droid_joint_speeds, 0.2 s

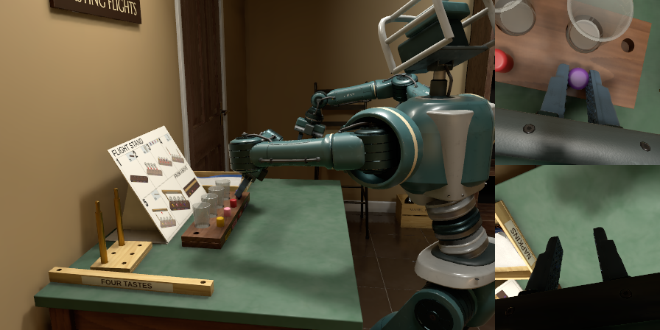R joints 111 27 -119 69 -65 62 -90, 622 -160 138, 24 18 -95, -78 -54 -30, 35. L joints 83 29 -90 88 52 -90 100, 586 186 58, 42 33 -85, 64 -77 2, 20. Torso joints 365. Base. Camera -460 1009 488, 75 -62 -25, -64 -77 -3

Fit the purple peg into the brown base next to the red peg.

[0.00, 0.00, 0.00, -0.01, 0.00, 0.00, 0.00, 0.68, -0.03, -0.01, -0.01, -0.02, -0.03, 0.03, 0.01, 1.00, -0.001, 0.000, 0.000, 0.00]
